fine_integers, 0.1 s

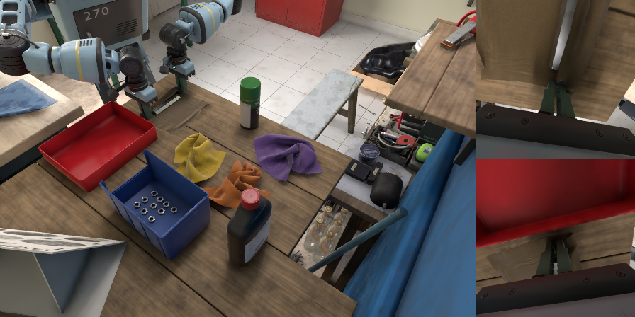R 512 -81 19, 1 0 -100, -96 -29 -1, 7. L 458 91 21, 0 0 -100, -95 -30 0, 6. Base. Camera 1390 -309 750, -54 38 -75, 58 81 -1
51160,-8102,1856,-25202,18647,-59,714,45770,9057,2113,-25320,18589,-47,589,0,0,0

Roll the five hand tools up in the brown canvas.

51305,-8079,1857,-25193,18647,-55,414,45888,9090,2115,-25317,18590,-62,289,-5,22,-1
